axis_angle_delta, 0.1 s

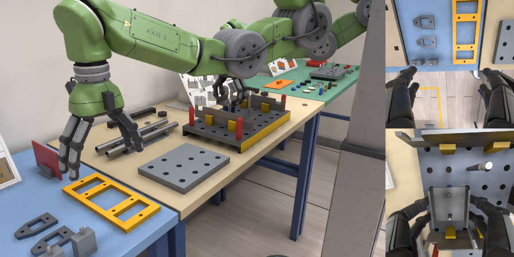R 412 -118 969, 1 0 -100, -100 1 -1, 67, tips 18 -42 147, 18 41 147, -18 41 147, -18 -41 147. L 262 575 1048, 0 0 -100, -5 -100 0, 126, tips 18 72 147, 18 -72 147, -18 -72 147, -18 72 147. Base. Camera -210 883 1322, 58 -72 -38, -78 -63 -1

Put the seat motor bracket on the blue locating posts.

right position: 0.0 -0.1 0.1; rotation: 0.88 0.47 0.04 0.1; gripper: 6.8; thumb: 0.0 -0.1 0.0; index: 0.0 0.1 0.0; middle: 0.0 0.1 0.0; ring: 0.0 -0.1 0.0
left position: 2.2 -3.3 -1.1; rotation: 0.00 0.00 -1.00 8.5; gripper: 10.7; thumb: 0.0 -1.2 0.0; index: 0.0 1.2 0.0; middle: 0.0 1.2 0.0; ring: 0.0 -1.2 0.0
base: 0.0 0.0 0.0
